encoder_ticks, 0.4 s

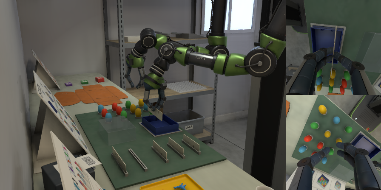R joints 13 -6 117 -23 -79 -145, 450 -350 967, 0 0 -100, -64 77 0, 16, tips 0 -17 145, 12 16 146, -12 16 146. L joints -49 13 86 -27 -73 -128, 447 -144 911, -5 -5 -100, 100 0 -5, 0, tips 0 7 145, 12 -7 147, -12 -7 147. Torso joints 736. Base. Camera 905 803 1266, -38 -88 -27, -92 40 -2
2195,1980,3384,1782,1154,401,16,0,-17,145,12,16,146,-12,16,146,1489,2200,3022,1740,1217,596,0,0,7,145,12,-7,147,-12,-7,147,736,0,0,2048

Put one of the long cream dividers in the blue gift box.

2194,1980,3384,1783,1154,401,16,0,-17,146,12,16,147,-12,16,147,1463,2208,2976,1732,1235,638,0,0,-7,138,12,5,141,-12,5,141,736,0,0,2048
